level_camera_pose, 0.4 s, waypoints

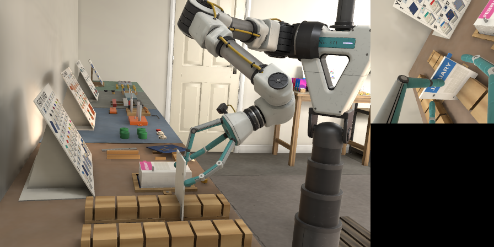R -7 275 936, -86 49 -17, 48 87 9, 108, tips 0 23 184, 68 39 200, -68 39 200. Base. Camera 1222, 1 19 98, 100 -6 0
R498569484414549483548587509108t500500500i500500500m500500500 B500500500

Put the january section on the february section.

R498569484414549483548587509090i488493502m512493502
